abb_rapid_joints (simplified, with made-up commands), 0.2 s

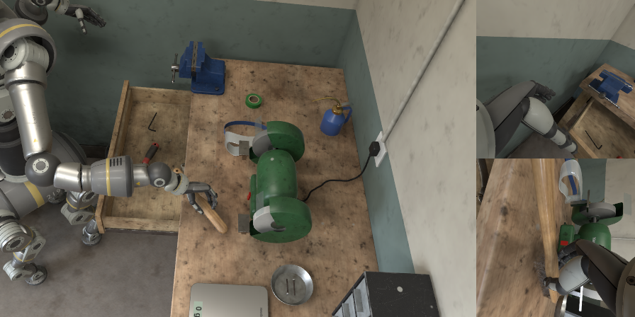R joints -41 52 57 86 54 -36 -40, 292 -782 208, -4 -67 -74, 100 -5 -2, 23, tips 14 22 104, 19 56 105, 4 58 105, -10 51 102, -23 52 92. L joints 20 15 -19 144 26 -90 79, 456 24 309, 9 -80 -59, -95 -26 20, 81, tips 13 10 103, 18 -89 104, 3 -89 105, -11 -90 102, -24 -88 86. Torso joints 249. Camera -259 -1301 1478, 48 37 -80, 71 -70 10
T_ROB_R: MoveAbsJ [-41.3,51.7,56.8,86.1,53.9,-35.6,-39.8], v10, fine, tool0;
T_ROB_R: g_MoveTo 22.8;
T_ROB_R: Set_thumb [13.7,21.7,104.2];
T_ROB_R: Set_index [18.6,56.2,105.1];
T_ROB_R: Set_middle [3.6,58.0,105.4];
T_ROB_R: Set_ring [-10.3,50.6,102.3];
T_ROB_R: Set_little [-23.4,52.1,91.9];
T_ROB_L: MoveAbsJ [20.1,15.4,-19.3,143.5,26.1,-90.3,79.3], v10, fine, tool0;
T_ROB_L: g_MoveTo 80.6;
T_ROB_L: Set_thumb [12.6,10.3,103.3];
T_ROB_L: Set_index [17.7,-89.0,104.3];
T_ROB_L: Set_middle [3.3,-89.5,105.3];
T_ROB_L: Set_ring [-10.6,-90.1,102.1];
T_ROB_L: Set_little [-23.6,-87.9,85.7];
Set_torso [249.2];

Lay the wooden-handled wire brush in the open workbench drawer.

T_ROB_R: MoveAbsJ [-45.7,47.2,63.5,94.6,53.4,-40.3,-38.8], v200, fine, tool0;
T_ROB_R: g_MoveTo 8.2;
T_ROB_R: Set_thumb [15.6,48.0,93.5];
T_ROB_R: Set_index [17.2,38.9,99.1];
T_ROB_R: Set_middle [3.6,46.5,101.4];
T_ROB_R: Set_ring [-10.3,50.5,102.3];
T_ROB_R: Set_little [-23.3,52.0,91.9];
